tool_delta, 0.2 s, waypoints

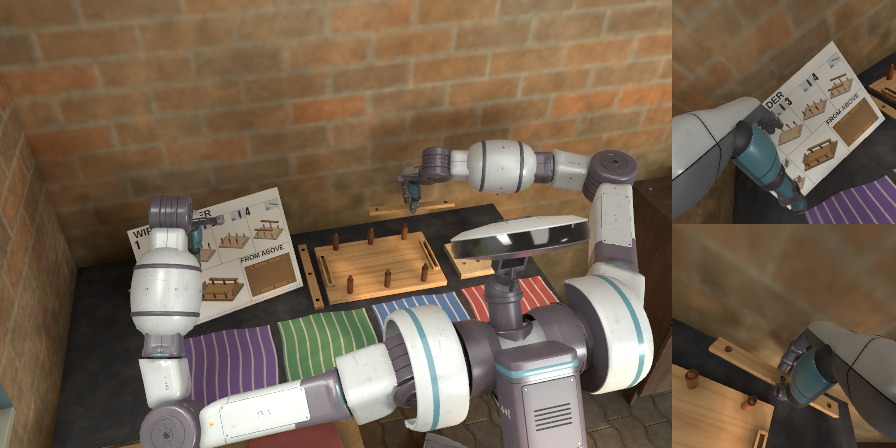R 224 1132 1479, -1 100 2, -15 -2 99, 21, tips 21 37 153, 30 78 155, 6 79 154. L -364 1015 1123, 0 100 0, 22 0 -97, 119, tips 21 14 152, 30 -130 154, 6 -130 154. Base. Camera 1261, -1 63 77, 100 1 0

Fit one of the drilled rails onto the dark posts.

R530491497500501495485t502516496i500489496m500495498 L500500500500500500500
